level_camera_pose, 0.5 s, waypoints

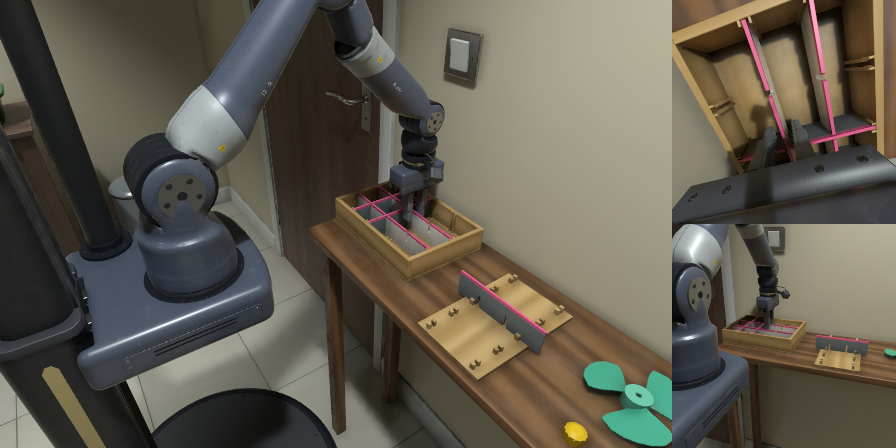R 158 538 825, 0 100 0, -86 0 -51, 24. Base. Camera 590, -2 56 83, 100 3 0
R539635456500600500414500449024 B500500500

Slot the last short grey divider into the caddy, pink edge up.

R544623446
